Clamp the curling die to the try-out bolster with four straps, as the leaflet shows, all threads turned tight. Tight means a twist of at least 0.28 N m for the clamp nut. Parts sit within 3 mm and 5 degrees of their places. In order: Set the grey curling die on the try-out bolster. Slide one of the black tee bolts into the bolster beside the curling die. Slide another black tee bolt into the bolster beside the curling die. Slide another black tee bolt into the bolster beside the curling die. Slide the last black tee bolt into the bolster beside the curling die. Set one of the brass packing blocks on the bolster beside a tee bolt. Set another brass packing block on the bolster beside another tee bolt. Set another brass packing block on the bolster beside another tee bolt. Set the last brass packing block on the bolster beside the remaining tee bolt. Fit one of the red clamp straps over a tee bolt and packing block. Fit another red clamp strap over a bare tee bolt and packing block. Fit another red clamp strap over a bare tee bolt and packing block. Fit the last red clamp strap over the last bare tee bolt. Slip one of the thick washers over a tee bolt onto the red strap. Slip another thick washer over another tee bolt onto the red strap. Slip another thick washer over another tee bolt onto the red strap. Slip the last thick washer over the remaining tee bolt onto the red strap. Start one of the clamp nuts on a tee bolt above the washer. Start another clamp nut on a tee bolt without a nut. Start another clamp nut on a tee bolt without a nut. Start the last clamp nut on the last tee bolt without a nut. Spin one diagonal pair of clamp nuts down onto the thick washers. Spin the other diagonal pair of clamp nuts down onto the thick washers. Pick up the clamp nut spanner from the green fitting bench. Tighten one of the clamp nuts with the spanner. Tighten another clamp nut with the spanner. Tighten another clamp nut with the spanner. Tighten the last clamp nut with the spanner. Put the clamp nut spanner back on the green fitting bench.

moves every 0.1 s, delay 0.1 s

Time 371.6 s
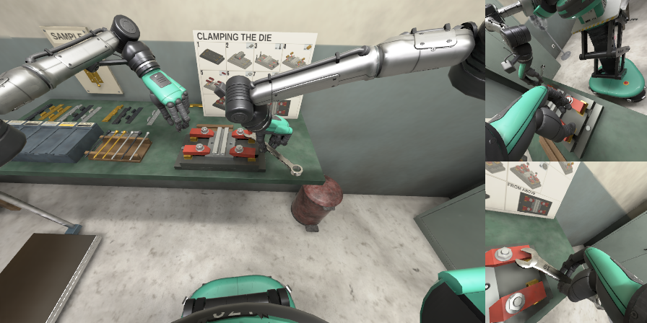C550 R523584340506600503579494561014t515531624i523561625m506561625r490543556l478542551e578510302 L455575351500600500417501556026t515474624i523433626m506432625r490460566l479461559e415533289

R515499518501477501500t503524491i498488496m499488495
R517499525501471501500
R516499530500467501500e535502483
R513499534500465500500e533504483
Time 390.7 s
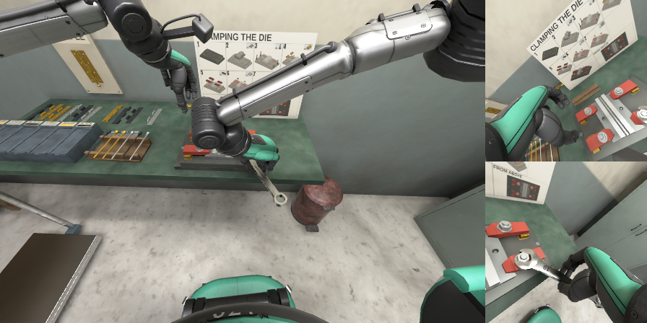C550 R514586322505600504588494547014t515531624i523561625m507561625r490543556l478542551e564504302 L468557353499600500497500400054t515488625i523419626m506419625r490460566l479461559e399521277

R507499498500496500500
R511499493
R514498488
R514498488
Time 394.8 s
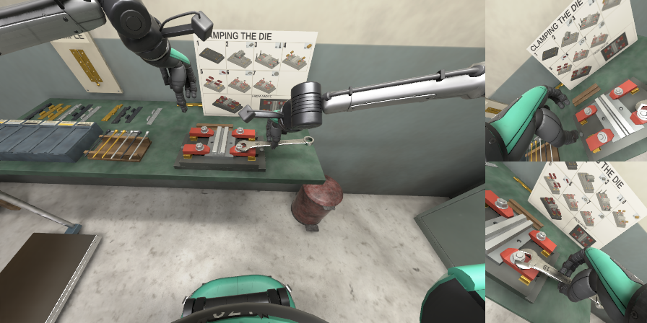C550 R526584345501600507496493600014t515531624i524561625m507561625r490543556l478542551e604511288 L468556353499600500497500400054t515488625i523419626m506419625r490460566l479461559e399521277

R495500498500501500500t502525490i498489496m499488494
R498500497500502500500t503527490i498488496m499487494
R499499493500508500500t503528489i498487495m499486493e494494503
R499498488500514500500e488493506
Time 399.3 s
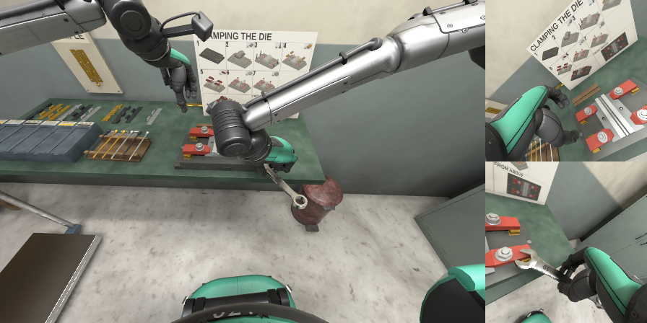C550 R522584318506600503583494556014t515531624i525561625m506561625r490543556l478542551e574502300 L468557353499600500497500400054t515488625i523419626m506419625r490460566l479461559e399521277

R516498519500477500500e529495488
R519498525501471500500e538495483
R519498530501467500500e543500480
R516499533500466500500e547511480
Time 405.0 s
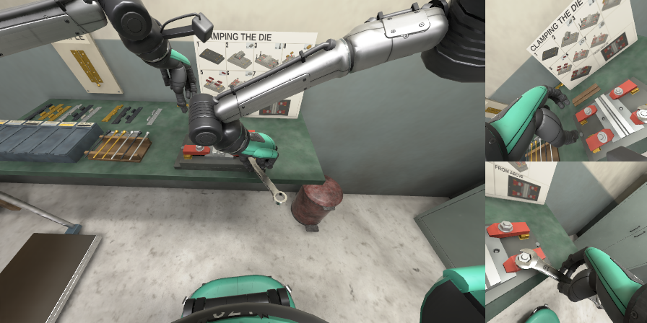C550 R513585322506600503588494547014t515531624i525561625m506561625r490543556l478542551e564504302 L468557353499600500497500400054t515488625i523419626m506419625r490460566l479461559e399521277

R507499499500496500500
R511499493
R514498488
R515498487t501521493i497489496
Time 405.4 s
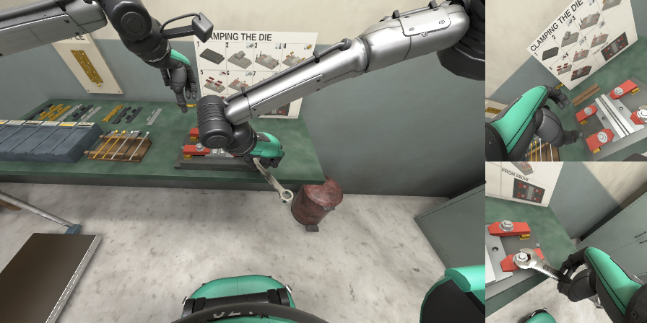C550 R516585321505600503585494552014t516531624i525560625m506561625r490543556l478542551e568504301 L468557353499600500497500400054t515488625i523419626m506419625r490460566l479461559e399521277

R511498490
R506499494
hold
hold
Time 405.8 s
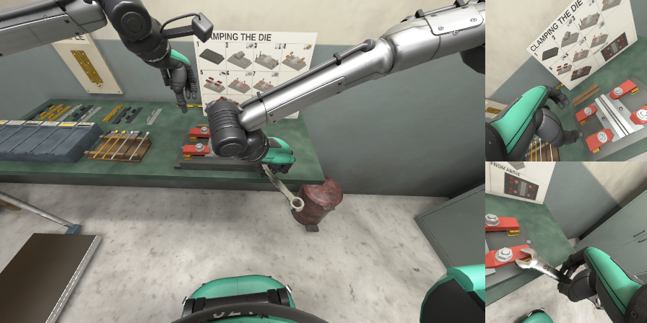C550 R521585317505600503585494552014t515531624i524561625m505560625r490543556l478542551e572503300 L468557353499600500497500400054t515488625i523419626m506419625r490460566l479461559e399521277

hold
R503499502500496500500
R506499506500491500500
R511499512501484501500
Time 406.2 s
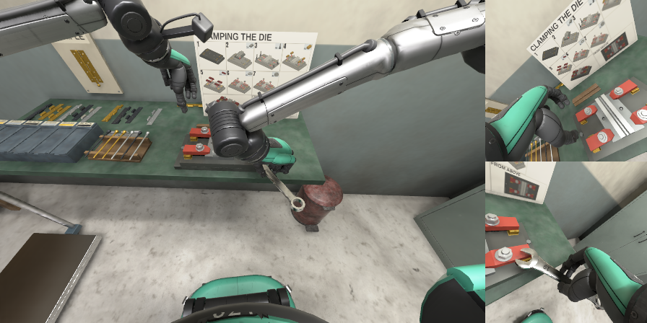C550 R521585318506600503584494554014t515531624i524561625m505560625r490543556l478542551e573503300 L468557353499600500497500400054t515488625i523419626m506419625r490460566l479461559e399521277

R515499518501477501500e530495488
R518498524501471501500e539494482
R518498529500467500500
R516499532500465500500
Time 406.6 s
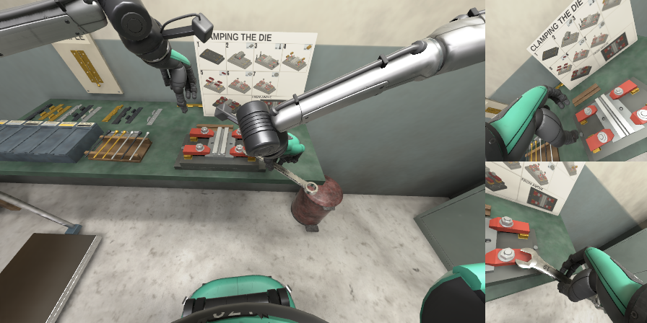C550 R527585325504600505564494577014t515531624i524561625m505560625r490543556l478542551e585501295 L468557353500600500497500400054t515488625i523419626m506419625r490460566l479461559e399521277

R513499534501466500500e546520480
R509499532501469500500e542530483
R506498528501473500500e530526486
R503499521501480500500
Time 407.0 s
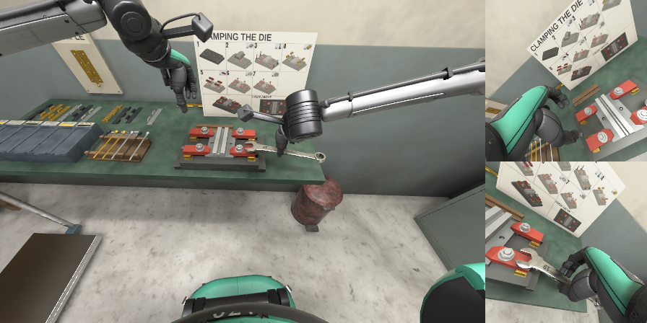C550 R531584339501600506520494598014t515531624i524561625m505560625r490543556l478542551e603508288 L468557353499600500497500400054t515488625i523419626m506419625r490460566l479461559e399521277

R501498514501488501500
R500499507500494501500
hold
hold
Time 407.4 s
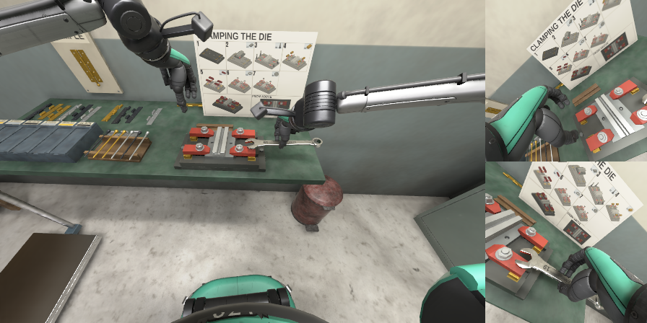C550 R532584345500600506500494600014t515531624i524561625m505560625r490543556l478542551e608512285 L468557353499600500497500400054t515488625i523419626m506419625r490460566l479461559e399521277

hold
R498500499
R496500498
R494500498
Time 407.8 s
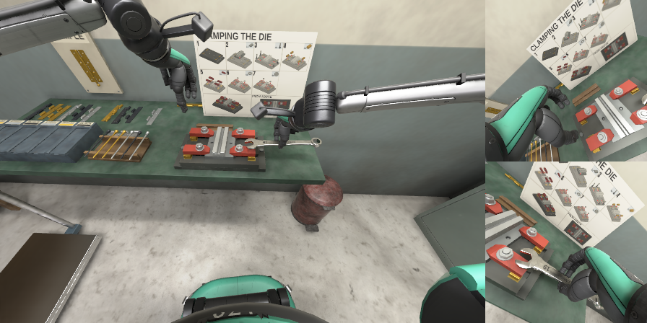C550 R532584345500600506499494600014t515531624i524561625m505560625r490543556l478542551e608512285 L468557353499600500497500400054t515488625i523419626m506419625r490460566l479461559e399521277

R493500498500499500500
R493500498
R493500498
R494499498
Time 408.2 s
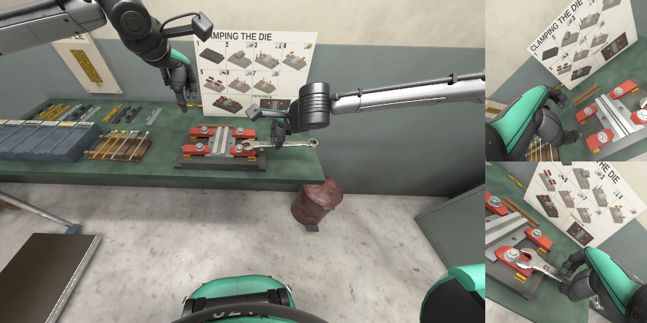C550 R529584344500600506499494600014t515531624i524561625m505560625r490543556l478542551e607512286 L468557353499600500497500400054t515488625i523419626m506419625r490460566l479461559e399521277

R496499499t501522492i498488495
R498499499
hold
Rt502523492m500490495
Rt502525491i498487495m500489495
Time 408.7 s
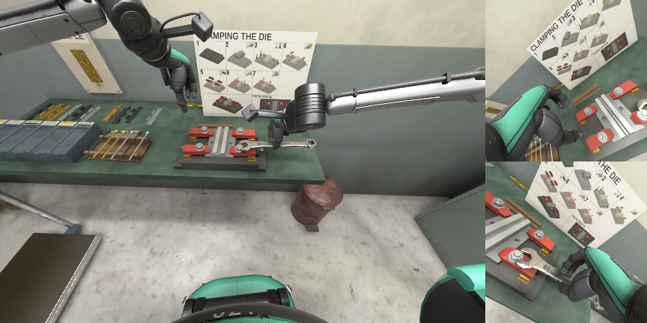C550 R528585344500600506499494600014t514531624i524560625m505560625r490543556l478542551e605512287 L468557353499600500497500400054t515488625i523419626m506419625r490460566l479461559e399521277

hold
R498499499
R495499499
R493500498
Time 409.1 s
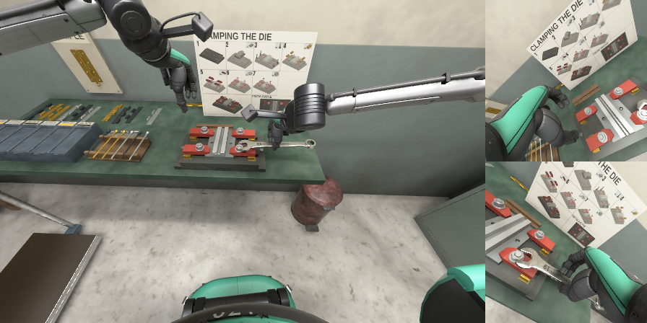C550 R527585344500600506499494600014t514531624i524560625m506560625r490543556l478542551e605512287 L468557353499600500497500400054t515488625i523419626m506419625r490460566l479461559e399521277

R493500497
R495499497
R497499497500502500500
R499499493500508500500e492495504
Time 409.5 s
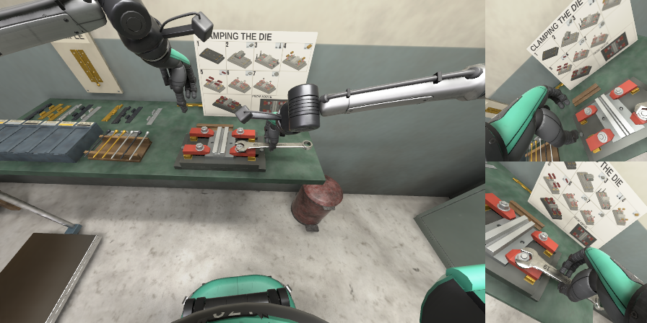C550 R525585343500600506499494600014t514531624i524560625m506560625r490543556l478542551e603511289 L468557353499600500497500400054t515488625i523419626m506419625r490460566l479461559e399521277

R499499488500514500500e487494507
R497499482500520500500e481495511
R495500478500525500500e474496515
R493500477500527500500e470494516
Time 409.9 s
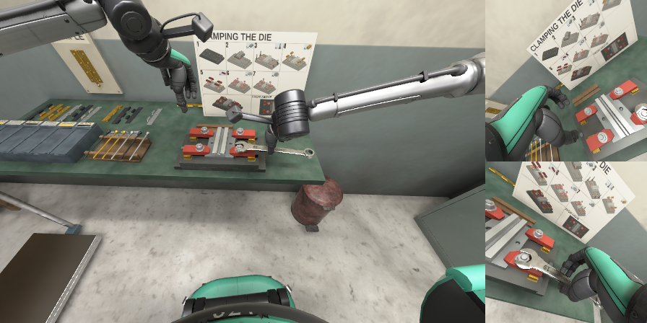C550 R524585338501600506522494597014t514531624i524561625m506561625r490543556l478542551e598510292 L468557353499600500497500400054t515488625i523419626m506419625r490460566l479461559e399521277

R491499478500527500500
R489499479500527499500t502523491
R487499480499526499500
R489499485499520500500
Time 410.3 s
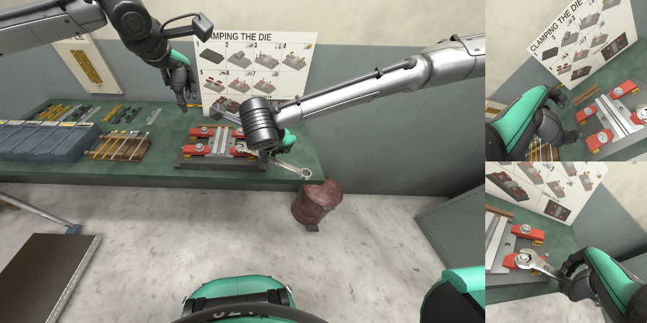C550 R521585329503600506558493581014t514532624i524561625m506561625r490543556l478542551e586508298 L468557353499600500497500400054t515488625i523419626m506419625r490460566l479461559e399521277

R492499490500513500500
R495499494500507500500t503524491i497486495m500487494
hold
hold
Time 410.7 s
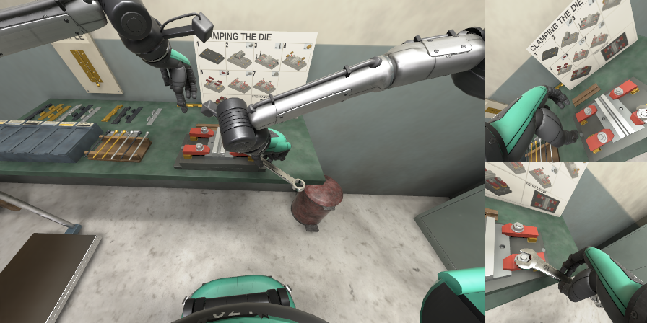C550 R518585326504600505571493570014t514532624i523561625m506561625r490543556l478542551e578510301 L468557353499600500497500400054t515488625i523419626m506419625r490460566l479461559e399521277

hold
R497500497499502500500
R494500495499506500500e490498502
R491499492500512500500e482495503
R489499491500515500500e476491502
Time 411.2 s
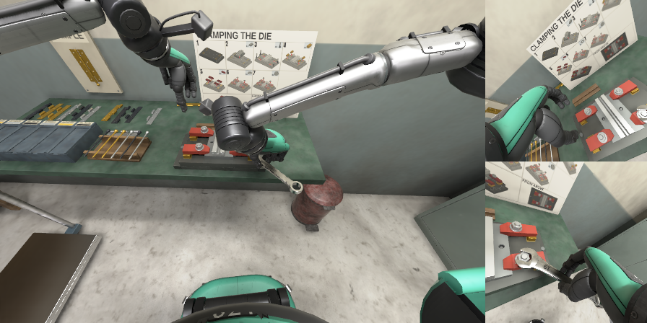C550 R517584325505600504575494566014t514532624i523561625m507561625r490543556l478542551e576509302 L468556353499600500497500400054t515488625i523419626m506419625r490460566l479461559e399520277

R489498492500513501500e477489500
R491500493500510501500e483493500
hold
hold
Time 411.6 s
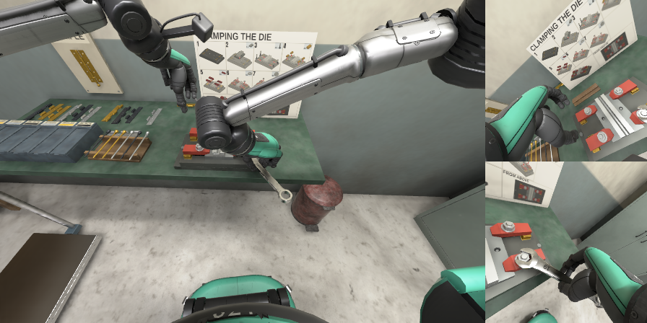C550 R514585322505600504586494551014t514532624i523561625m507561625r490543556l478542551e568506302 L468557353499600500497500400054t515488625i523419626m506419625r490460566l479461559e399521277

hold
hold
R500499500499497500500
R503499501500494500500
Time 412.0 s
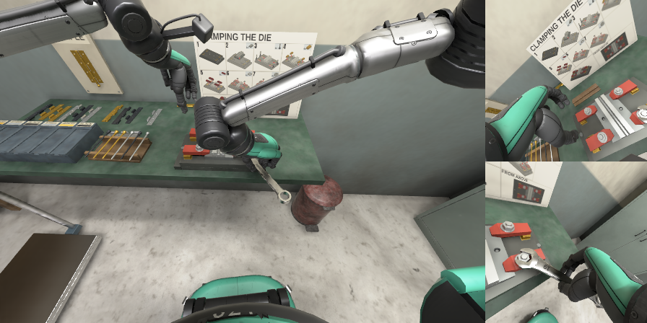C550 R514585322505600504586494551014t514532624i523561625m507561625r490543556l478542551e567506302 L468557353499600500497500400054t515488625i523419626m506419625r490460566l479461559e399521277

R505499501500494500500
R506499499500496500500
R511499493
R515498489
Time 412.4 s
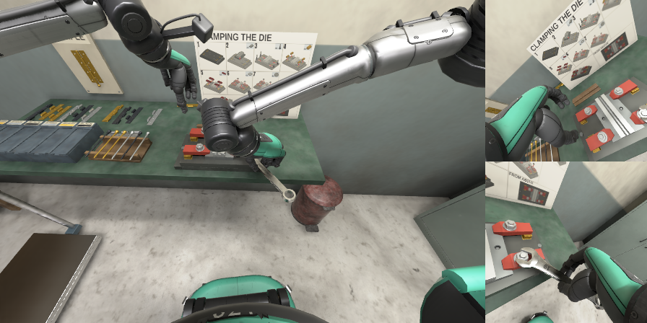C550 R516585322505600504582494557014t515532624i523561625m507561625r490543556l478542551e570506302 L468557353499600500497500400054t515488625i523419626m506419625r490460566l479461559e399521277

R514498488
R510498491
R505499495t502523491i499487495
hold
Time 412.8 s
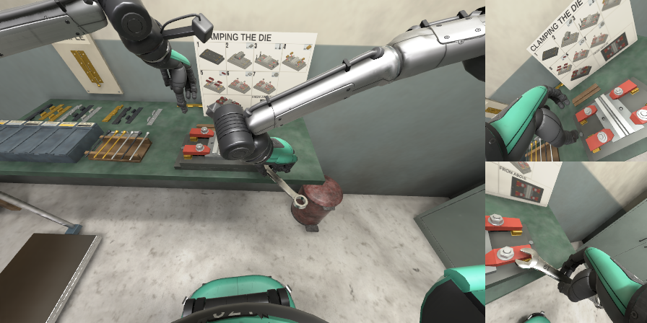C550 R522585318505600504582494557014t515532624i523561625m507561625r490543556l478542551e575505301 L468557353499600500497500400054t515488625i523419626m506419625r490460566l479461559e399521277

hold
R500495500
R500491500500499500500
R497487504500495500500
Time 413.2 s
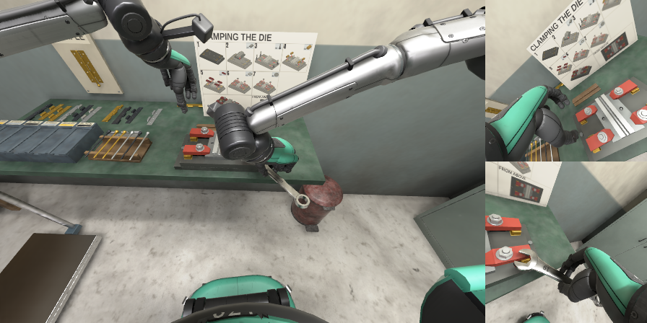C550 R522584318505600504582494557014t514531624i524560625m507561625r490543556l478542551e576505300 L468557353499600500497500400054t515488625i523419626m506419625r490460566l479461559e399521277

R493486510499490499500
R488487519499483499500e500490495
R483489525499476499500
R479492531499470498500
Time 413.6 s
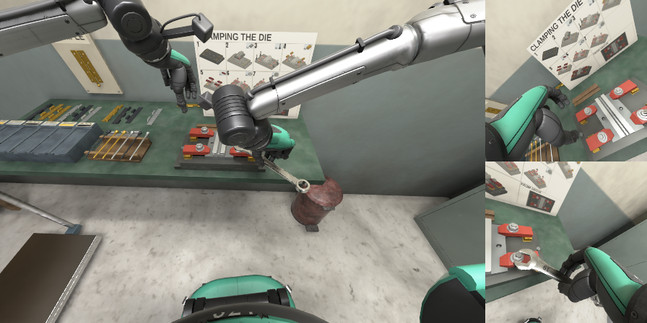C550 R518579323505600504569494572014t514531624i524560625m507561625r490543556l478542551e577502299 L468557353499600500497500400054t515488625i523419626m506419625r490460566l479461559e399521277

R477494534499467498500
R476496535499466498500
R476497534500467498500e503504501
R479500531500470498500t503524491i498488496m498487493e502503501
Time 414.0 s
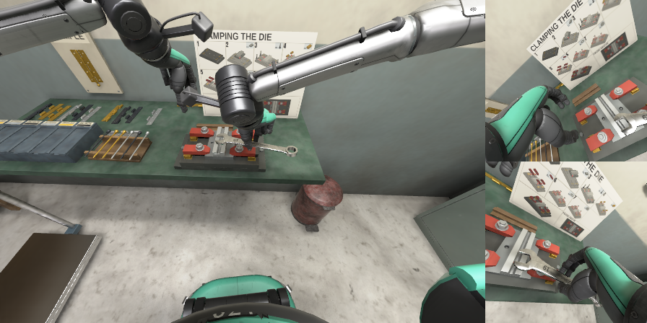C550 R508576337507600504529494595014t514531624i524560625m507561625r490543556l478542551e578502298 L468557353499600500497500400054t515488625i523419626m506419625r490460566l479461559e399521277

R482503526501474498500e502505502
R487506518501481499500e500507503
R492509511500488500500t504525491e500507503
R496509505
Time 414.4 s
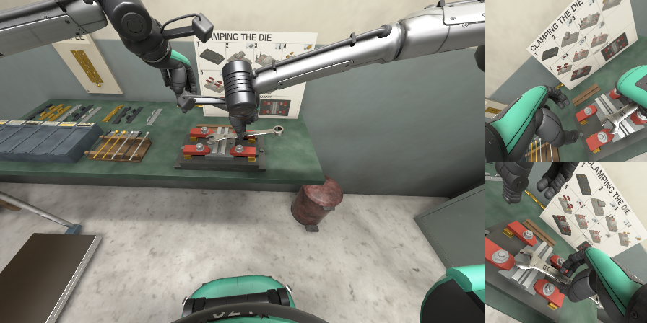C550 R501578347509599507496493600014t515531624i524560625m505560624r490543556l478542551e578504299 L468557353499600500497500400054t515488625i523419626m506419625r490460566l479461559e399521277

R499507501
R500504499
hold
hold
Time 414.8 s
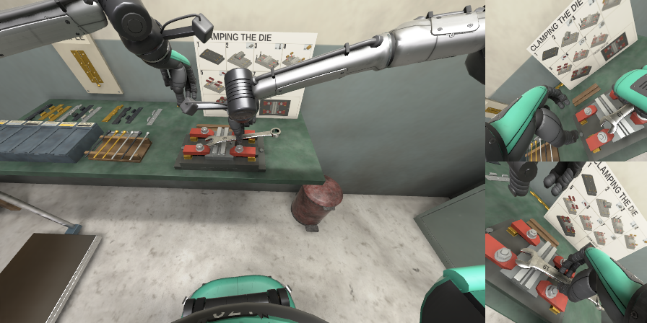C550 R501581348508599507494494600014t515531624i524560625m505560624r490543556l478542551e577506300 L468557353499600500497500400054t515488625i523419626m506419625r490460566l479461559e399521277

R498500499501499500500
R496500499500498500500
R493501498500497500500
R492501498500497500500t502525491m500489495
R492501497
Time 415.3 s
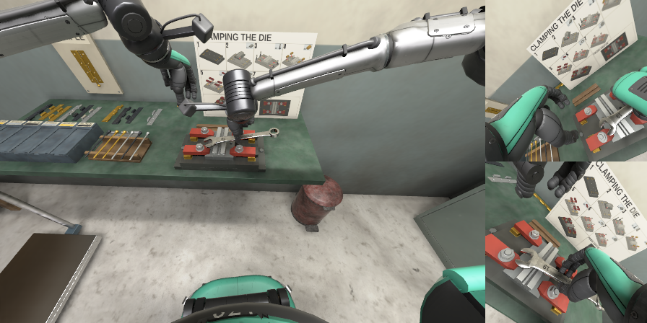C550 R499582348508599507491493599014t515531624i524560625m505560624r490543556l478542551e577506301 L468557353499600500497500400054t515488625i523419626m506419625r490460566l479461559e399521277

R492500497
R494500498
R496500498
R498500499
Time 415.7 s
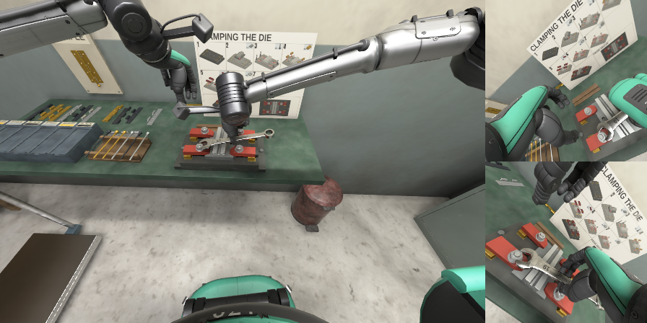C550 R496582347508599508490493599014t515531624i524560625m506560624r490543556l478542551e574507301 L468557353499600500497500400054t515488625i523419626m506419625r490460566l479461559e399521277

R499499499
hold
Rt501524491
hold
R498499499
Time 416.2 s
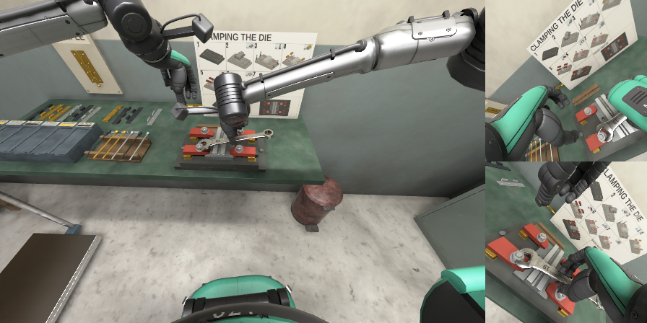C550 R495582347508599508490493599014t515531624i524560625m506560624r490543556l478542551e574507302 L468557353499600500497500400054t515488625i523419626m506419625r490460566l479461559e399521277

R496500498
R494500497
R493500497
R495500498
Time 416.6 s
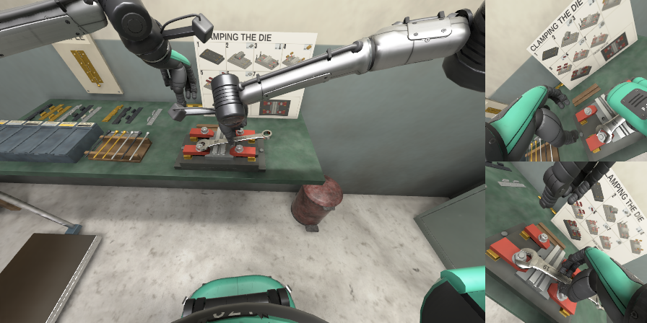C550 R494583346508599507490493599014t515531624i524560625m506560624r490543556l478542551e573507302 L468557353499600500497500400054t515488625i523419626m506419625r490460566l479461559e399521277

R497499497500501500500
R499499493500507500500
R500499488500514500500e485494500
R499499483500521500500
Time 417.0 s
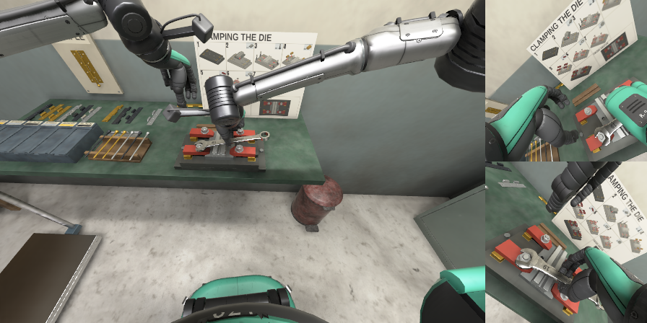C550 R492583345508599507494493600014t515531624i524560625m506560624r490543556l478542551e570507302 L468557353499600500497500400054t515488625i523419626m506419625r490460566l479461559e399521277

R497499480500525500500
R495499478500527500500
R493499478499527500500
R491499479499527500500e468505501
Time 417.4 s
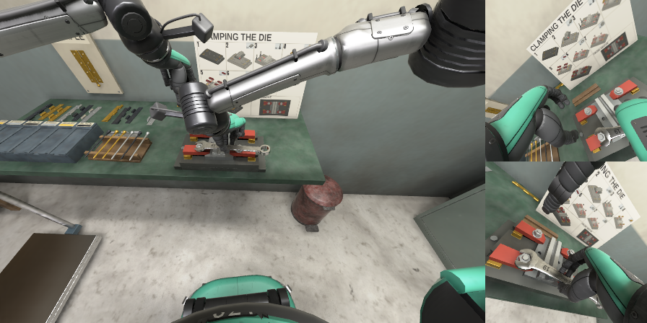C550 R492583337509599505528493596014t514531624i524560625m506560624r490543556l478542551e561506303 L468557353499600500497500400054t515488625i523419626m506419625r490460566l479461559e399521277

R490500481499526500500e468506500
R491500485500520500500e476504499
R493499489500513500500
R496499494500507500500
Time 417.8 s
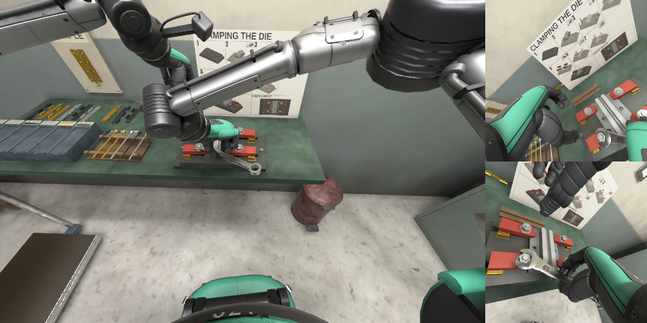C550 R489583330510600501559493580014t514531624i525561625m506561624r490543556l478542551e549508303 L468557353499600500497500400054t515488625i523419626m506419625r490460566l479461559e399521277

R498499497
R499499498499500500500t503524492i497487495
hold
hold
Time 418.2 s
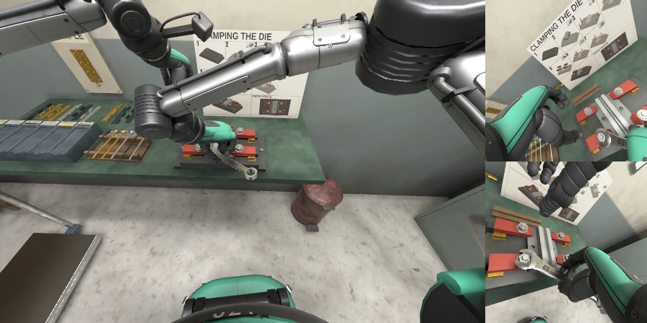C550 R488583328510599500564493576014t514531624i524561625m506561625r490543556l478542551e547509303 L468557353499600500497500400054t515488625i523419626m506419625r490460566l479461559e399521277

R497499497500503500500
R495499495500507500500t502522492m500489495
R492499492499511500500
R490499490499514501500t502521492i498488495e486513501
